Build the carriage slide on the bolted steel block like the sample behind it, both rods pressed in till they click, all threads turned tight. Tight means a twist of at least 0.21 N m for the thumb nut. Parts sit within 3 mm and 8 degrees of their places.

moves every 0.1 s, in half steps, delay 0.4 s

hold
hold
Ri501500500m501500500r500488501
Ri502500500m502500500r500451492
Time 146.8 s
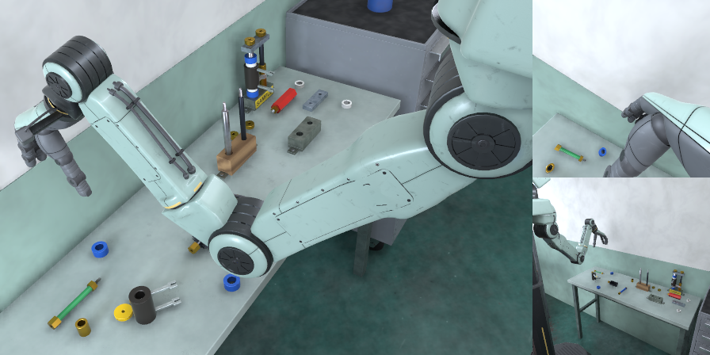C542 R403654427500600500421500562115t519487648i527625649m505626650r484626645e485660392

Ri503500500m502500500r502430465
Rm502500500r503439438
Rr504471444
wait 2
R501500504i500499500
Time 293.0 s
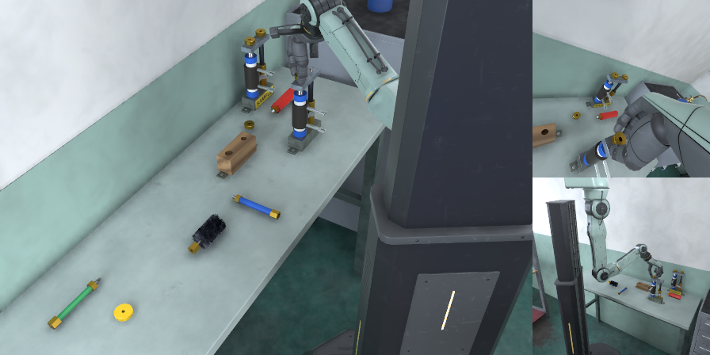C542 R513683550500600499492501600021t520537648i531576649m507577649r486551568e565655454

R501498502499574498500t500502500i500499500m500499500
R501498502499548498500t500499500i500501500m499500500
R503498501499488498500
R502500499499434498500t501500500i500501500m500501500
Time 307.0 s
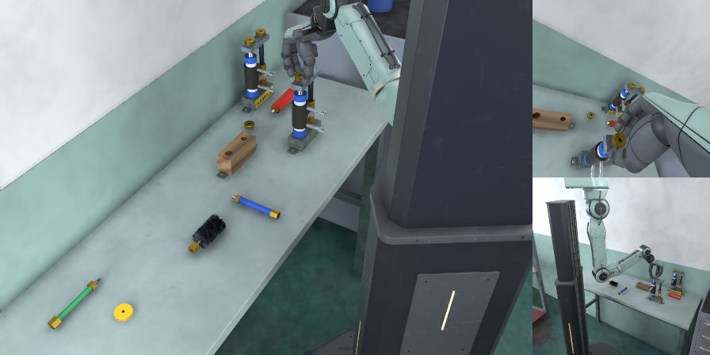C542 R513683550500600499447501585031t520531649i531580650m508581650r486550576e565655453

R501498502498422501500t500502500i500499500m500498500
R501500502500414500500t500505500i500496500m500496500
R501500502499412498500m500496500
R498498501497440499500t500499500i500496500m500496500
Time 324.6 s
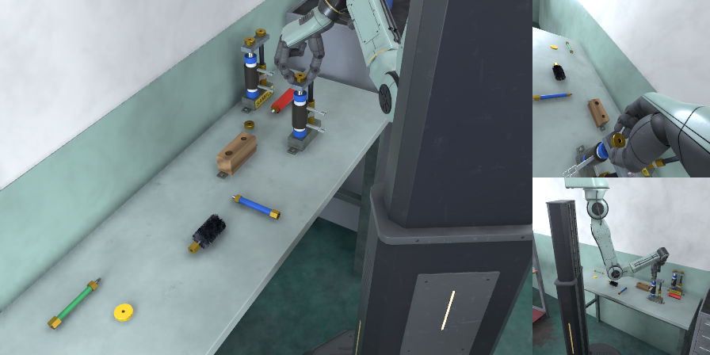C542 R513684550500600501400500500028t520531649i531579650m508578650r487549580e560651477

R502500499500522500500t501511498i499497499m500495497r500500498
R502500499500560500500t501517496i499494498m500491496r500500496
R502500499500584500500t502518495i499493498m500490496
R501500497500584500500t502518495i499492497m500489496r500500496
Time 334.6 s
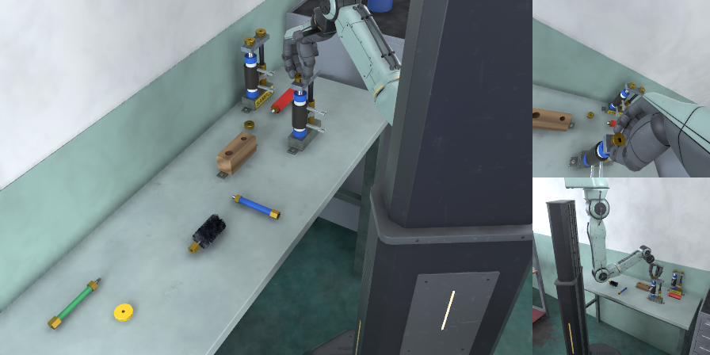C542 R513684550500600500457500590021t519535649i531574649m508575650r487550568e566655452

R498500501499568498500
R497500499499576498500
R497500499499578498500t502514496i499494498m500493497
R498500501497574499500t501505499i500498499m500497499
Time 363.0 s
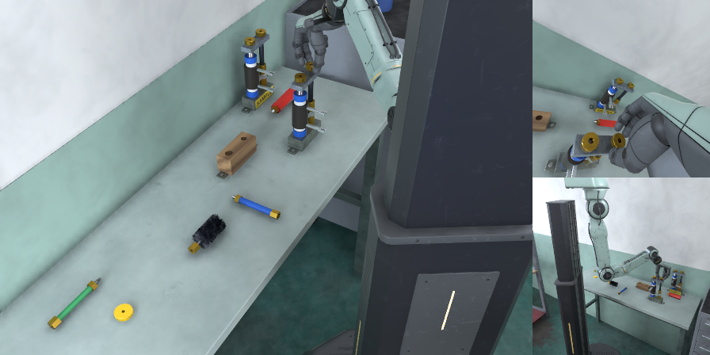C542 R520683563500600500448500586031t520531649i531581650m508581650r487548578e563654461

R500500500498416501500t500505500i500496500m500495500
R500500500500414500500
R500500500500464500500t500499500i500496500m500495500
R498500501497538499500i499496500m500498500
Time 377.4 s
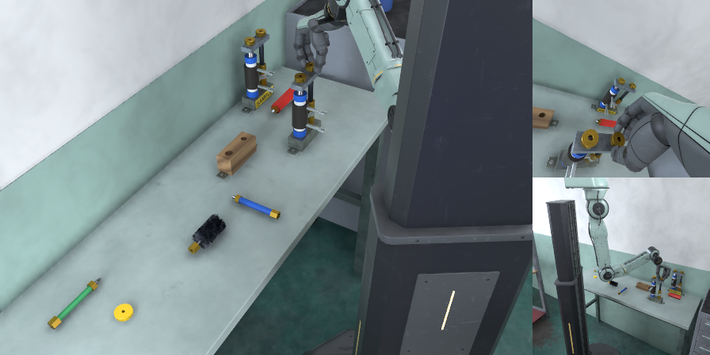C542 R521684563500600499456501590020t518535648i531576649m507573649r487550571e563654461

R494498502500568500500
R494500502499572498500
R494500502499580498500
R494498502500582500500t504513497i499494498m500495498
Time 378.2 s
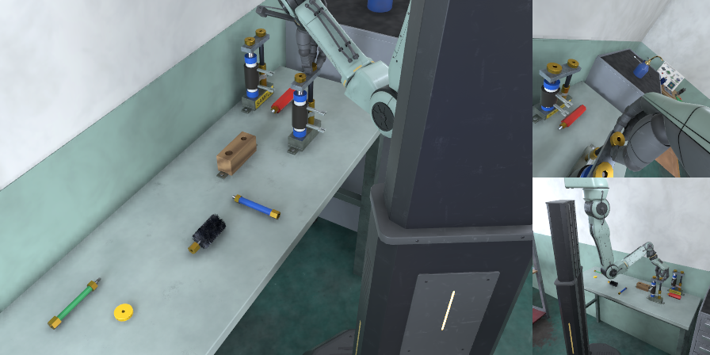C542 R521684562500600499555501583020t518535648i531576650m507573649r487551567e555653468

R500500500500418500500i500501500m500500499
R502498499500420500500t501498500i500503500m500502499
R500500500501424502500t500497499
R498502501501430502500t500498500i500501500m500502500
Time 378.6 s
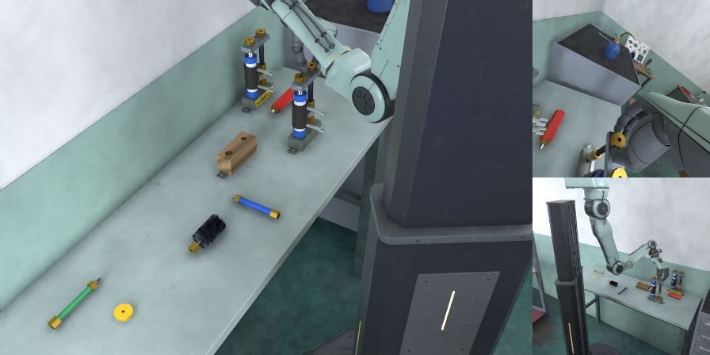C542 R520684562500600500582500557023t517533648i531577649m507575650r487551567e549650475

R500502500501434502500m500503500r500499504
R502500499501436502500t501501501i500501501m501503501r500498506
R502500499501436502500i500501500r500499508
R502500499500438500500t501501500i500501500r500499507
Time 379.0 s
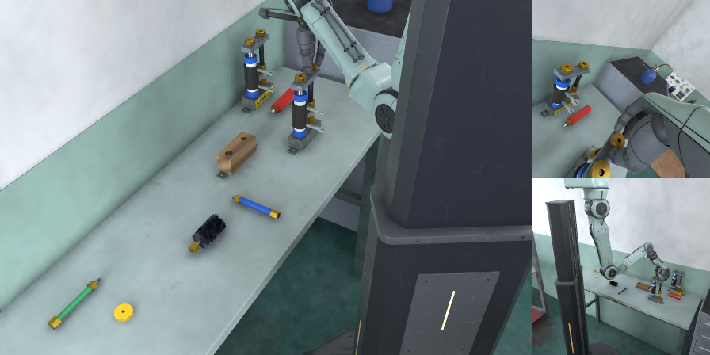C542 R520683563500600499530501595028t518531648i531580650m507577649r487551567e558654464

R500500500500438500500m500501500r500499506
R500502500501436502500r500499504
R500502500501436502500
R502500499500436500500
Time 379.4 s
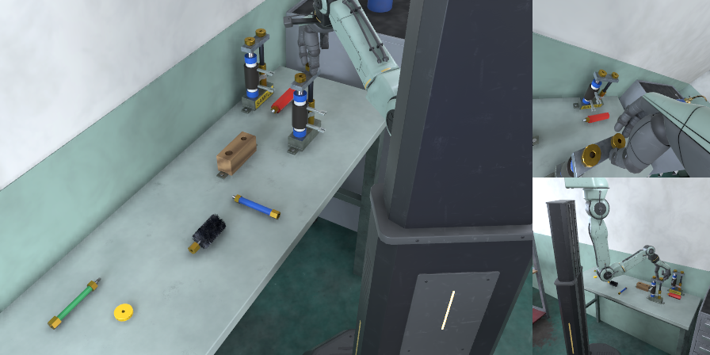C542 R520683563500600499480501598030t519531649i531581650m508580650r487549573e563654460

R502500499498432501500
R500500500498426501500
R501500502499422498500t500502500i500498500m500498500r500500501
R501500502499416498500t500505500i500496500m500495500
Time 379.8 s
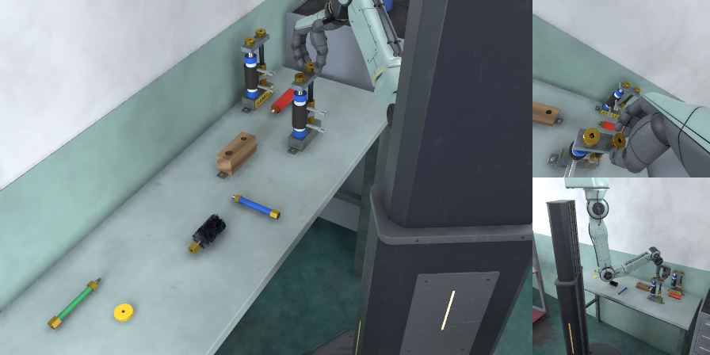C542 R520684563500600500442500581031t519531649i531581650m508581650r487548579e563654463

R500500500498416501500i500496500
R500500500498472501500t500499500i500496500m500495500
R500500500497544499500t500499500i500496500m500495500
R499500496497578499500i499500500m500495500
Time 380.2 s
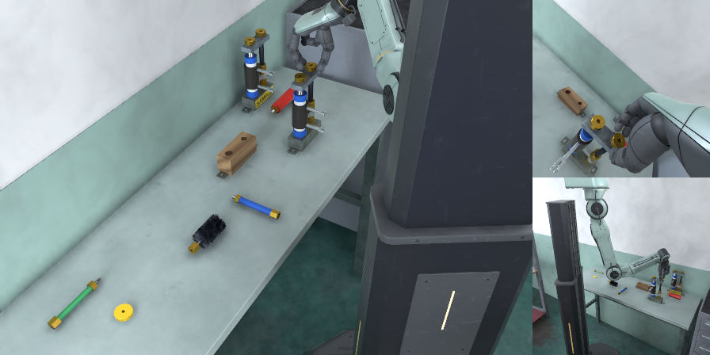C542 R520684563500600501406500533030t519531649i531580650m508581650r487548579e563652476

R500500496500580500500i500501500m500495500
R501500497500578500500t501507498i499497499m500498498r500500499
R500502500499574498500t502514497i499493499m500494497r500500496
R500502500499570498500t502520494i499490497m499491495
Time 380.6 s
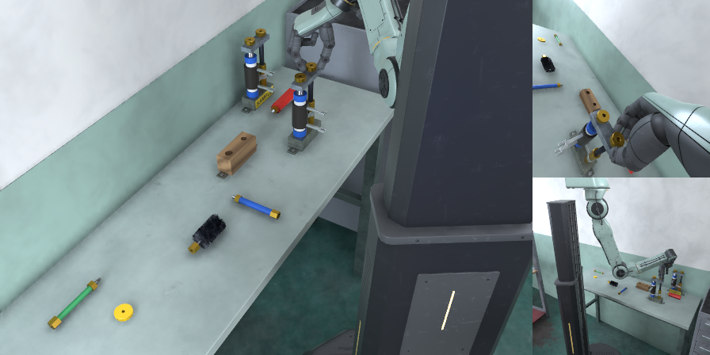C542 R520684563500600500401500515025t519532649i531576650m508574650r487548580e562650481

R502500499502568499500t502519495i499492498r500500496
R500500500502566499500m499490496r500500497
R500500500501564497500r500500497
R500500500501564497500r500500497
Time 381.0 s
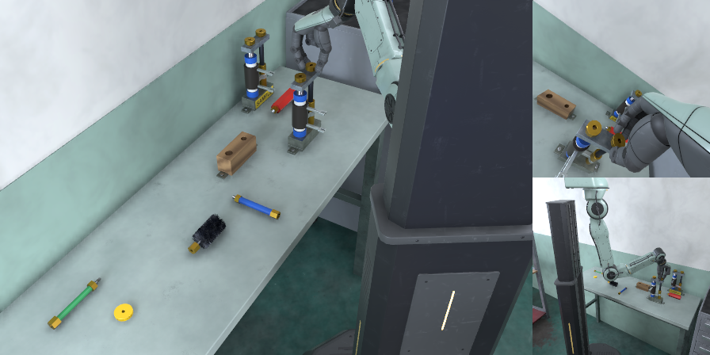C542 R520684563500600499426501567023t519533649i530575650m508575650r487549579e563653467

R500500500502564499500t501518495r500501497
R500500500500564500500
R500500500500566500500r500501497
R500500500499566498500
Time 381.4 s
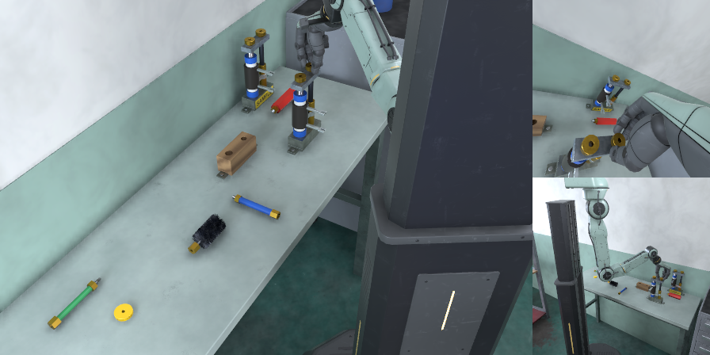C542 R520684563500600499468501595021t520534648i531574650m508574650r487549574e563654460

R498500501499572498500i499492497r500501497
R498500501499578498500
R500500500500580500500t501513497i499494498m500493497
R500500500498574501500t500504499i499498500m500497499r500500501
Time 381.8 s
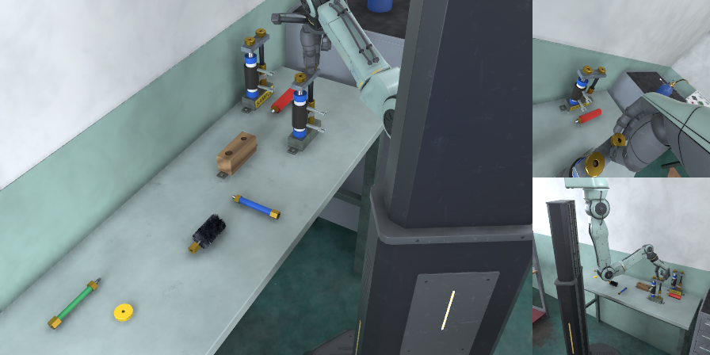C542 R520684563499600500517500599021t519534648i531574650m508574650r487550571e561654461

R498500501497556499500t501500500i500501500m500501500r500499501
R498500501497498499500t500499500i500501500
R500500500498440501500i500501500
R501500497500418500500t501499500i500501500m500500499
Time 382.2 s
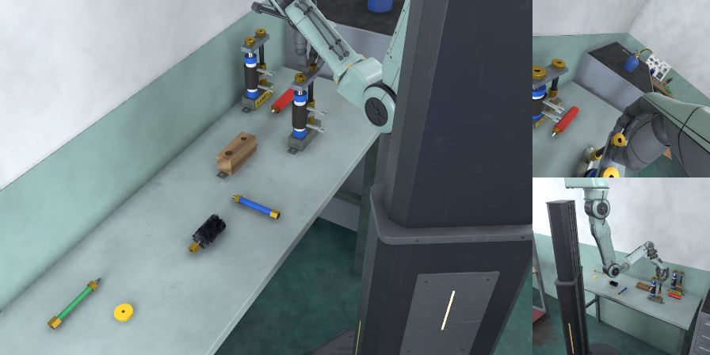C542 R520684563500600501568500573021t519534648i531574649m508574650r487551568e552652471

R501500497501418502500t500497500i500503500m500502500
R500500500501422502500t500496500i500503500m500503500
R498500501501428502500t500498500i500503500m500503500
R498500501501432502500t500501500i500503500m500503500r500499503
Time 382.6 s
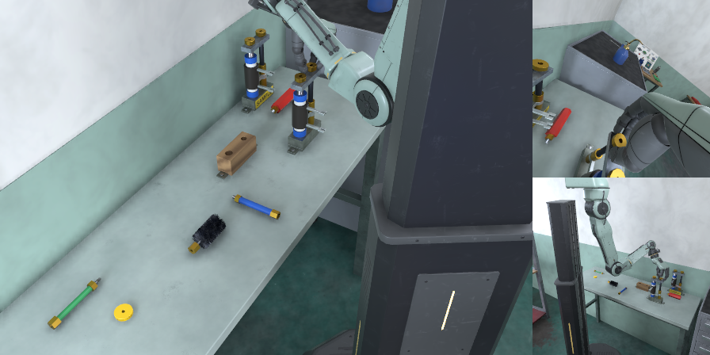C542 R520684563500600499569500572024t519533649i531575650m508576650r487550569e551651472

R500500500501434502500r500499507
R502500499501436502500
R502500499501436502500r500500507
R500500500501436502500
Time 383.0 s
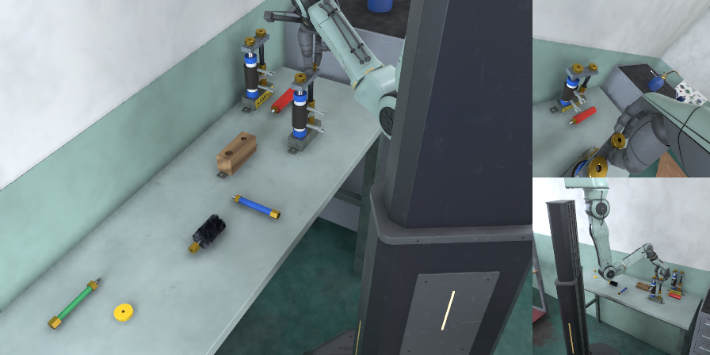C542 R520684563500600499518501598031t519529649i531579650m508579650r487550569e560654462

R501500502501436502500r500500503
R501500502498436501500
R500500500498436501500r500500501
R500500500501432502500
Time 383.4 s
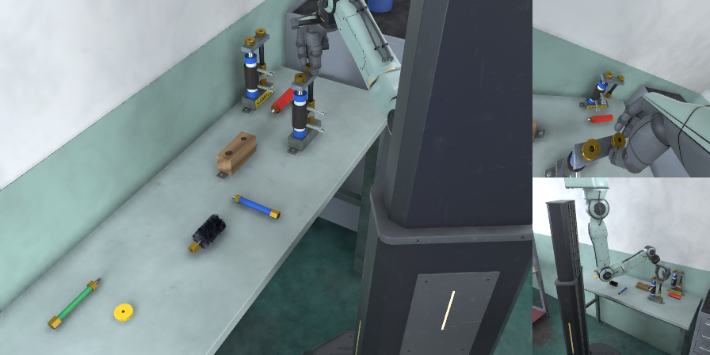C542 R520684562501600500469501595031t519531649i531581650m508581650r487549576e563654460

R501500502501428502500
R501500502498422501500t500502500i500498500m500497500
R500500500497416499500t500505500i500495500m500494500
R500500500498414501500
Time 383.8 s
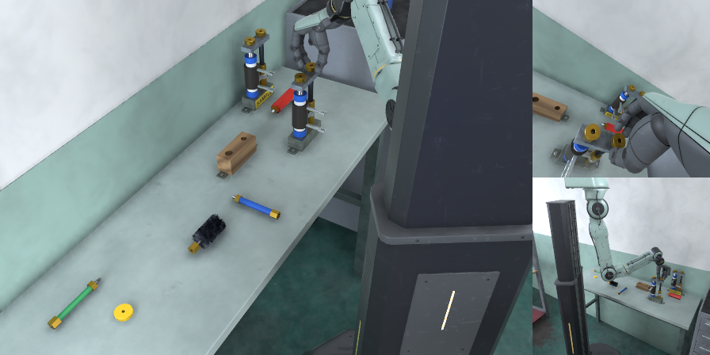C542 R520684562500600500428501569031t519531649i531581650m508581650r487549579e563654466

R501498502498442501500t500499500i500495500m500494500
R501498502498476501500t500499500i500495500m501499500
Rt500506499i499498500m500497499
Rt501513497i499495498m500495497r500500497
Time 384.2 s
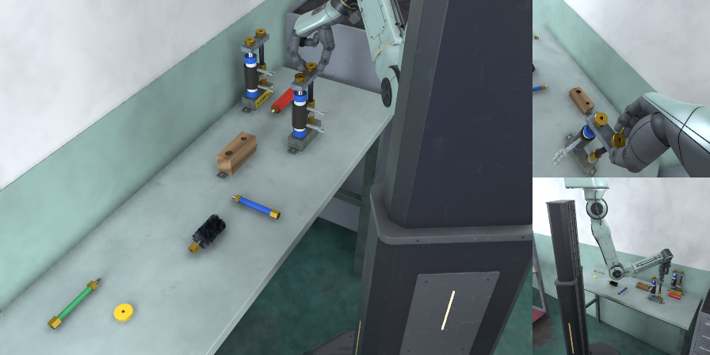C542 R520684562500600500401500517027t520532649i531579650m508578650r487549580e562650481

R501500497499504498500t501515497i499495498m500494497r500500496
R500500500499532498500t501513497
R500500500499568498500t502514497i499493498m500492497r500500497
R499498498502582499500t502515496i499492498r500500497
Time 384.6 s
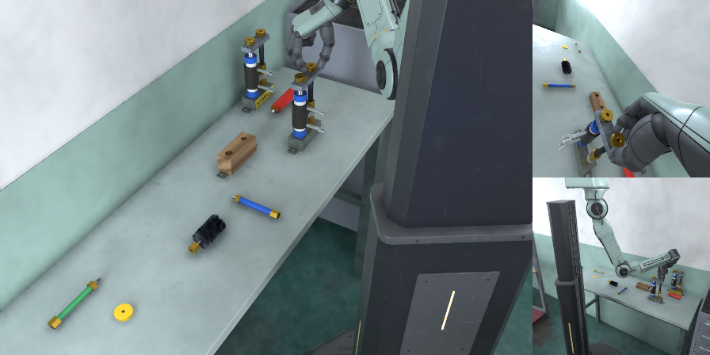C542 R520684563499600500401499490024t520532649i531576651m508575650r487549580e561648489

R499500498503580501500t502517496m499491497r500500497
R499500498502576499500t502518495i498491498r500500497
R499500498500572500500r500501497
R497500499500570500500t503518495i498491497r500501497
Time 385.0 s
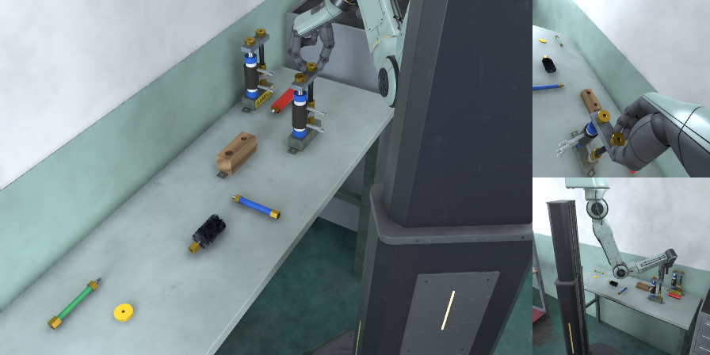C542 R520684563500600499401501516021t519535649i531576650m508574650r487549576e562650482

R497500499502566499500r500501497
R499500498502564499500
R497500499502564499500i499492497r500501498
R498500501501564497500
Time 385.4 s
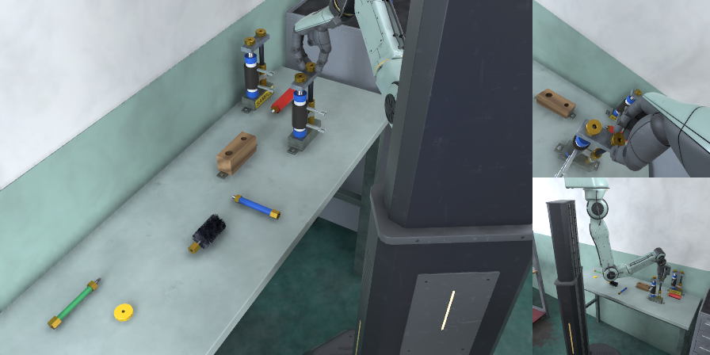C542 R520684563500600499426501568021t519535649i531575650m508574650r487549572e563653467

R498500501499564498500
R498500501500564500500r499501499
R498500501500566500500
R498500501499568498500
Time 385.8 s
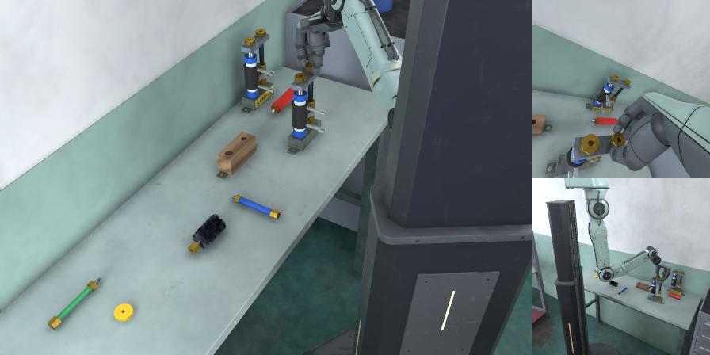C542 R520684563499600499462500592021t519535649i531575650m508574650r487550569e563654459

R496500501499572498500
R496500501499578498500
R496500501499580498500t502514496i499494498m500493497
R496500501499576498500t501505499i500498499m500498499
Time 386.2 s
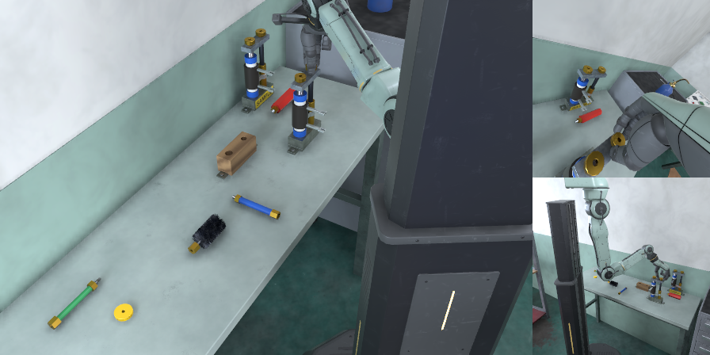C542 R521684562499600500510500600021t519535649i531575650m508574650r486551567e561654461

R496498501499558498500t500499500i500501500m500501500
R498498501497498499500
R498500501497440499500t501499500i500501500
R502500499500418500500t501499500i500502500m500500499
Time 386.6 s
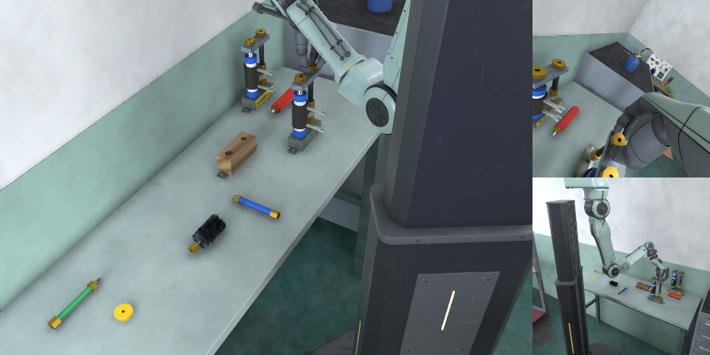C542 R520684562499600500562500579021t519535649i531575650m508574650r486552567e552652471

R501500497500418500500t500497500i500503500m500502499
R500500500500424500500t500496500i500504500m500504500
R498500501501430502500t500497500m500503500
R498502501501432502500t500500499i500501500m500503500r500499504
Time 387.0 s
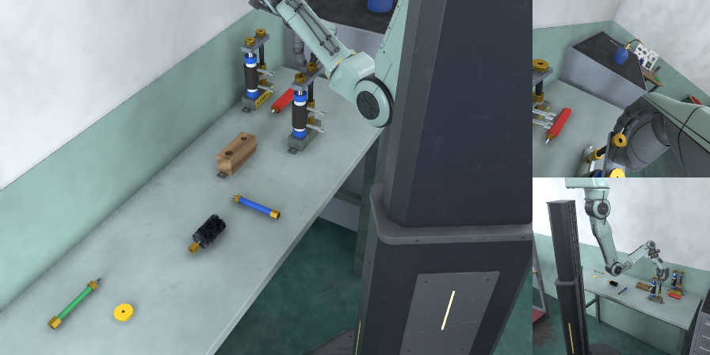C542 R520684563500600500569500572024t519533649i531576650m508576650r486552567e551651472

R500500500500434500500t500502500i500501500r500499506
R502500499500436500500r501499506
R502500499501438502500r501499507
R500502500501438502500r500499506
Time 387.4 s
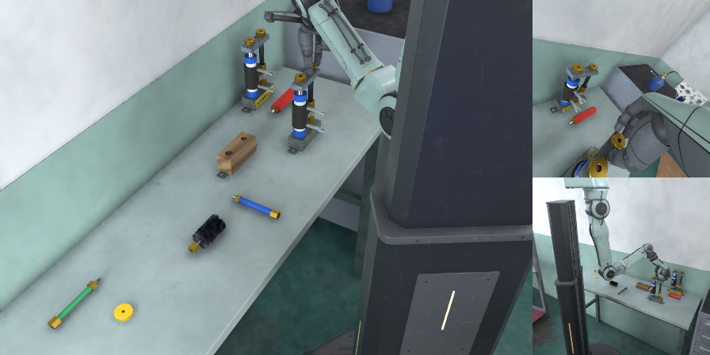C542 R520684563500600500518500598032t519529649i531580649m508579650r486552567e560654462

R500500500499436503500r500498505
R501500502498436501500r500499503
R501500502500436500500
R500500500500432500500
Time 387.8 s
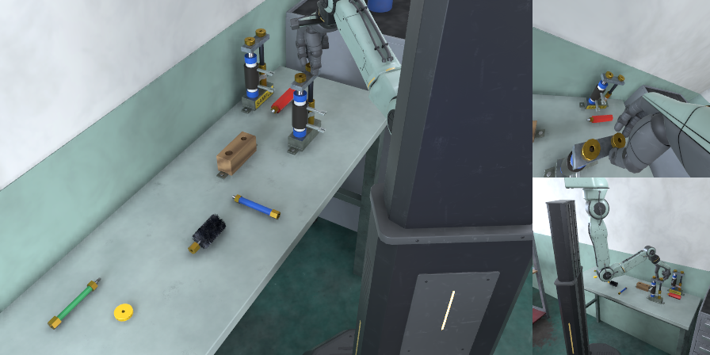C542 R520684562501600500469500595031t519531649i531581650m508581650r487550574e563654460

R500500500498426501500
R500500500498422501500t500503500i500499500m500498500
R501500502498416501500t500506499i500496500m500495500
R503500501498416501500
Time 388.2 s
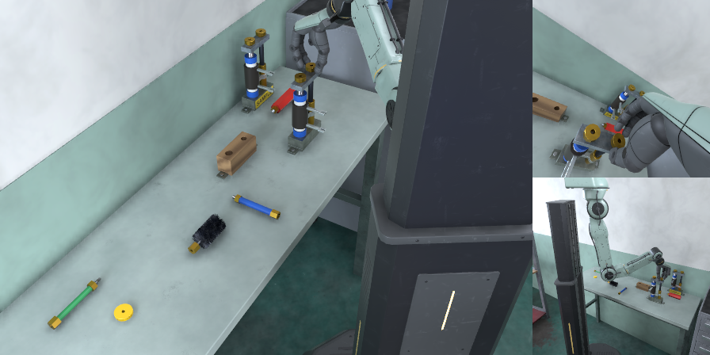C542 R520684563500600500428500569031t519531649i531581650m508581650r487548579e563654466

R501500502500472500500t500501500i500496501m500495500
R498500501499544498500i500496500m500495500
R498500494497578499500i500501500m500495500
R500498494500582500500m500495500
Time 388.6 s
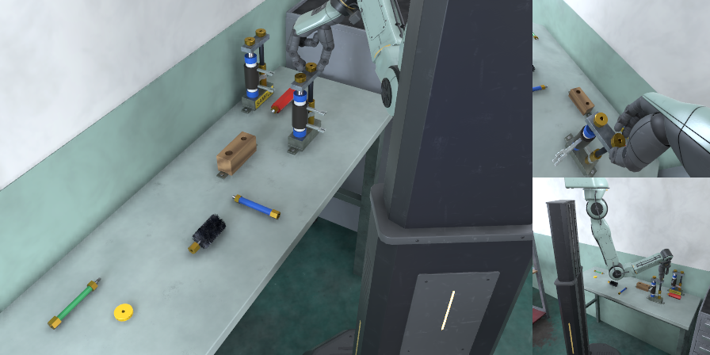C542 R520684562500600500401500517028t519532649i531580650m508579650r487548580e562650481

R501500497500578500500t501505499i499497500m500499499
R500502500500574500500t501512497i499493499m500494497r500500498
R500502500499568498500t502518495i499490497m500491495r500500496
R500500500501566497500t502520494i499491497m500490495
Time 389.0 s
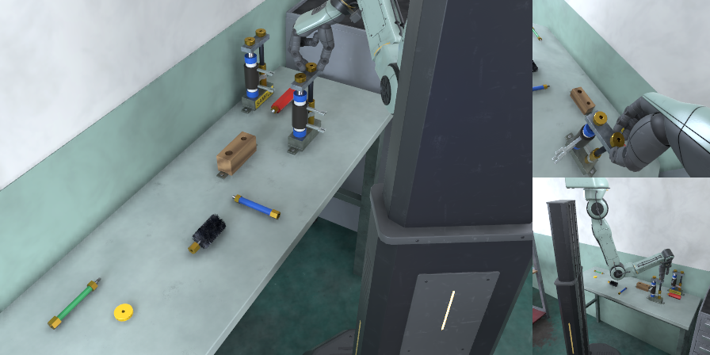C542 R520684563500600499405500530024t519532649i531576650m508574650r487548580e563651477

R500500500502564499500t502519495m500490496r500500496
R500500500502564499500r500500497
R500500500502564499500r500500497
R500500500502564499500m499489496r500501497
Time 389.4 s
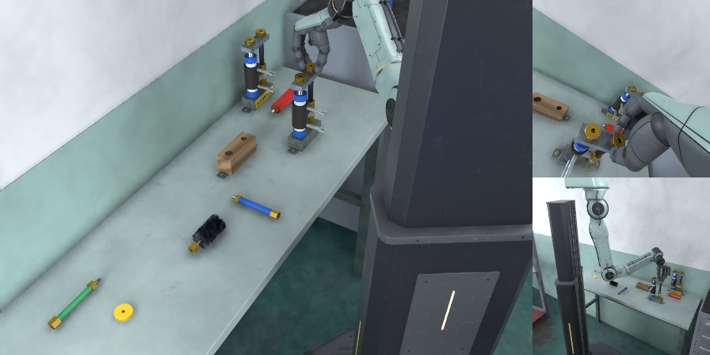C542 R520684563500600499435501576022t519534649i531574650m508574650r487549578e563654464

R498500501499566498500
R498500501499566498500r500501497
R498500501499568498500
R498500501499572498500r500501497
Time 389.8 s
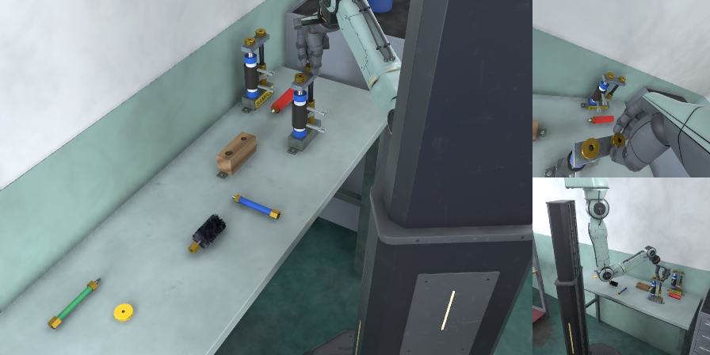C542 R520684563499600500478500598021t519534649i531574649m509574650r487549573e563654459

R498500501499576498500
R498500501499580498500t502515496i499494498m500491496
R498500501499576498500t501506499i500498500m500497499r500500501
R498500501499562498500t500499500i500501500m500501500r500499501
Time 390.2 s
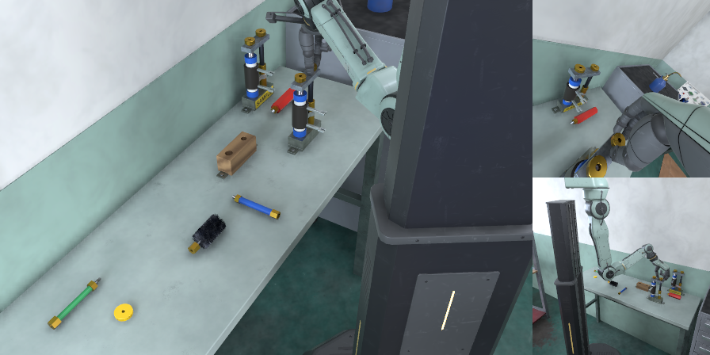C542 R520684563500600500528500596021t519534649i531574649m508574650r487550570e559654463

R498500501500506500500
R498500501498444501500i500501500
R501500497498418501500t501499500i500501500m500500499
R501498497500418500500t500497500i500503500m500502499
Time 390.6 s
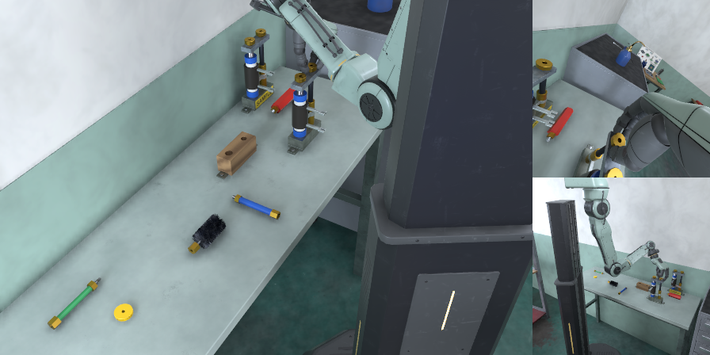C542 R520684563500600500576500565021t519534649i531574650m508575650r487551568e550651473

R500500500500422500500t500496500i500504500m500503500
R498502501501428502500m500503500
R500502500501434502500t500500499m500503500r500499503
R502500499501434502500t500502500i500501500r500499507
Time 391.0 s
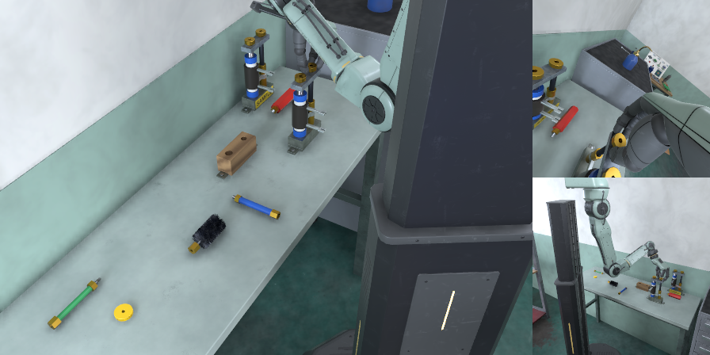C542 R520684563500600499558501581025t519532649i531576650m508577651r487550569e554652469

R502498499501436502500
R502500499501438502500i499501500r500500506
R500500500501438502500r500500504
R498500501500436500500r500500503
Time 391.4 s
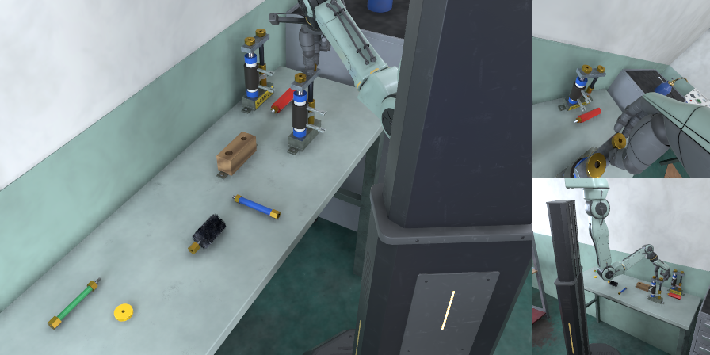C542 R520684563500600499507501600032t519529649i531580650m508580650r487549570e561654461

R500500500500436500500r500500502
R503500501500436500500
R503500501498432501500
R500502500498428501500
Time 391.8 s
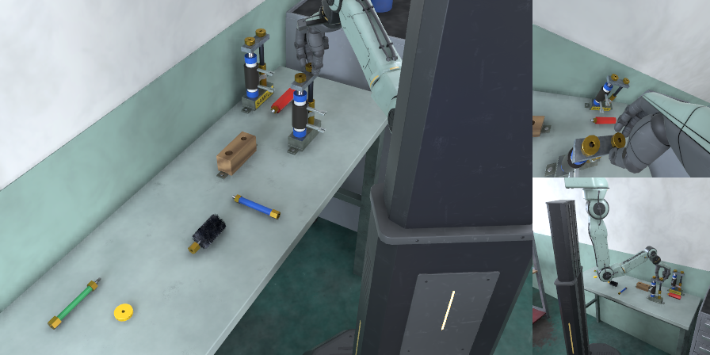C542 R520684562500600500459500591031t519531649i531581650m508581650r487548578e563654460

R500502500498422501500t500503500i500498500m500498500
R501500502498416501500t500506500i500496500m500495500
R501498502498414501500i500496500m500495500
R500498500498438501500t500500499i500495500m500495500
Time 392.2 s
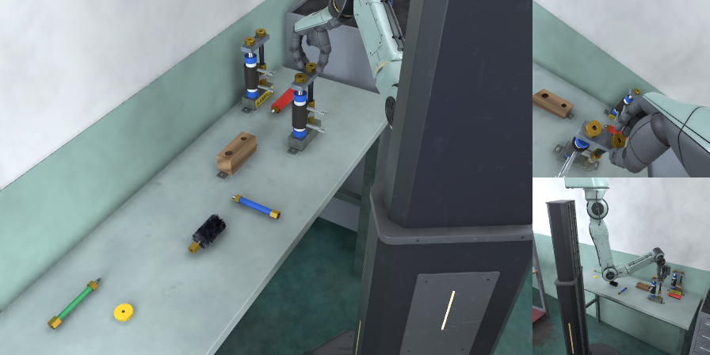C542 R520684562500600500420500560031t519531649i530581650m508581650r487548580e563653468

R498500501500474500500t500500499i500495500m500495500
R499500498t500502500i500499500m500499500
Rt501510498i500498499m500498498r500500499
Rt501518496i499495498m500496497r500500496
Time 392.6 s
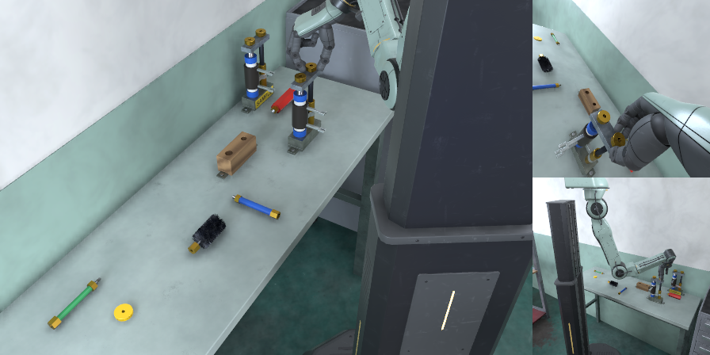C542 R520684563500600500400500502025t520533649i530578650m508577650r487548580e562649485

Rt502521494i499492497m500492496
R498500501497512499500r500500496
R497500499499546498500r500500497
R497500499500576500500r500500497
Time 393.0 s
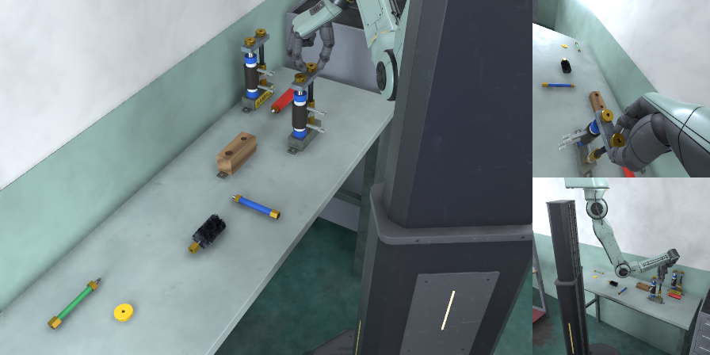C542 R520684562500600501400500490024t519533649i531576650m508575650r487548579e561648488

R499500498500582500500r500501497
R499500498502578499500r500501497
R498500501502576499500
R498500501502572499500t503518495m499492497r500501497
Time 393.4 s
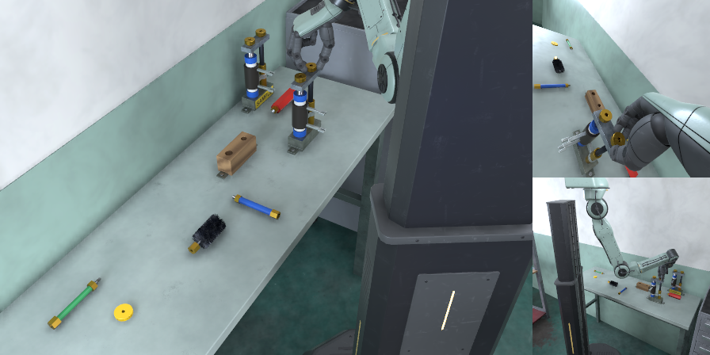C542 R520684563500600499400501506021t519535648i531575649m509575649r487549575e562649484

R497498499502568499500
R498498501502564499500
R498500501503564501500t504518495r500501498
R498500501502564499500
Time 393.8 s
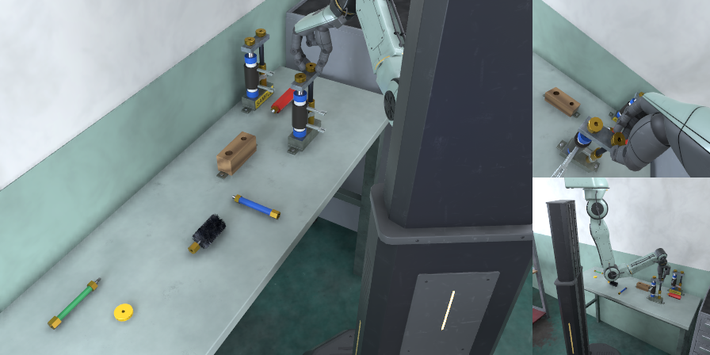C542 R520684563500600499421501561021t519535648i531575649m509575649r487550571e563653469

R498500501502564499500
R498500501500564500500
R498500501500566500500
R498500501499568498500
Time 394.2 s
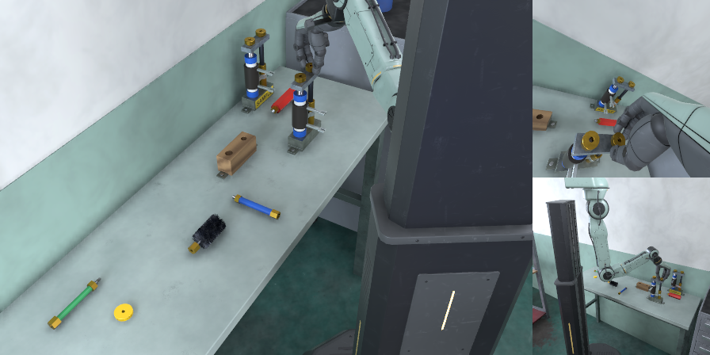C542 R520684563500600499460501591021t519535649i531575649m508575649r487551568e563654460

R498498501501568497500
R498500501499574498500
R498500501500582500500
R499500503499580498500t501511498i499495499m500495499
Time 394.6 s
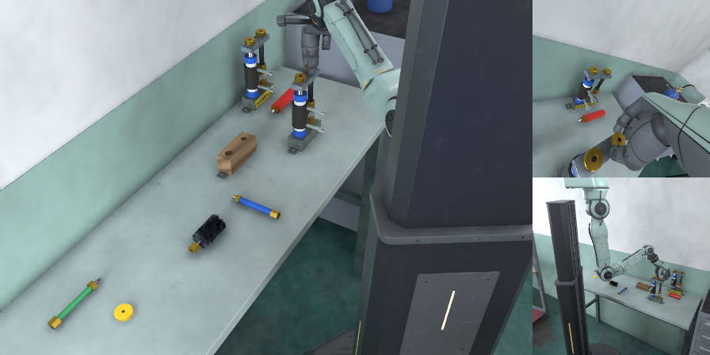C542 R520684562499600499507501600021t520535649i531575649m508575649r487551567e562654460

R499498503499572498500t500502500i500499500m500499500
R498498501499558498500t500499500i500501500m500501500
R498500501499530498500
Rt501499499i500501499m500500499
